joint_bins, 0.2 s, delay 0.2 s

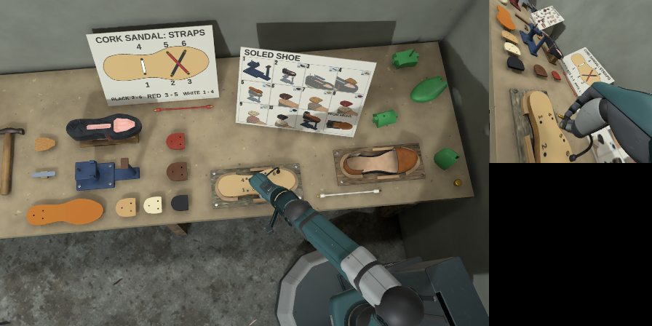R joints 72 6 123 1 -5, 236 -499 125, 2 -23 -97, 37 -90 22, 0, tips 16 36 124, 16 58 125, 7 44 64. Torso joints 481. Base. Camera 382 -213 1482, -10 -26 -96, -94 33 0

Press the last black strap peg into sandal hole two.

126 134 117 149 107 0 128 128 128 128 128 128 128 128 128 128 128 128 128
